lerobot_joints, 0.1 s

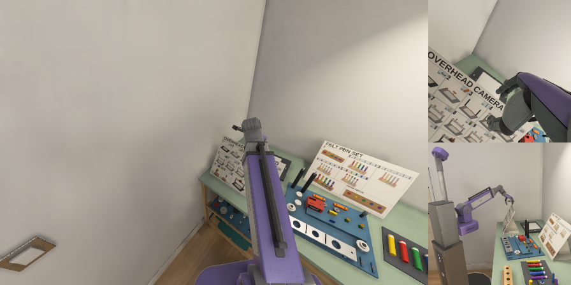R joints 8 108 25 -23 -79 38, 614 -134 1139, 0 0 -100, 68 -74 0, 50, tips 15 15 122, 24 80 123, 6 80 123, -9 31 78, -19 32 70. Torso joints 683. Base. Head -8 40. Camera 42 161 1673, 76 -10 -64, -13 -99 0
{"j1.pos": 7.7, "j2.pos": 108.2, "j3.pos": 24.6, "j4.pos": -22.9, "j5.pos": -79.0, "j6.pos": 38.2, "grip.pos": 54, "thumb_x.pos": 15.0, "thumb_y.pos": 15.2, "thumb_z.pos": 121.8, "index_x.pos": 23.8, "index_y.pos": 80.1, "index_z.pos": 123.1, "middle_x.pos": 6.3, "middle_y.pos": 80.0, "middle_z.pos": 122.6, "ring_x.pos": -8.9, "ring_y.pos": 31.0, "ring_z.pos": 78.3, "little_x.pos": -18.5, "little_y.pos": 32.1, "little_z.pos": 70.4, "t1.pos": 682.7, "forward.pos": 0.0, "left.pos": 0.0, "turn_left.pos": 0.0, "pan.pos": -7.6, "tilt.pos": 39.6}

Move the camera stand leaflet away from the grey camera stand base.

{"j1.pos": 7.8, "j2.pos": 108.3, "j3.pos": 24.3, "j4.pos": -22.8, "j5.pos": -79.0, "j6.pos": 38.1, "grip.pos": 53, "thumb_x.pos": 15.1, "thumb_y.pos": 15.0, "thumb_z.pos": 121.8, "index_x.pos": 23.8, "index_y.pos": 80.1, "index_z.pos": 123.1, "middle_x.pos": 6.2, "middle_y.pos": 80.0, "middle_z.pos": 122.6, "ring_x.pos": -9.0, "ring_y.pos": 30.8, "ring_z.pos": 77.4, "little_x.pos": -17.8, "little_y.pos": 32.5, "little_z.pos": 71.1, "t1.pos": 682.7, "forward.pos": 14.0, "left.pos": 11.3, "turn_left.pos": 0.0, "pan.pos": -7.6, "tilt.pos": 39.6}
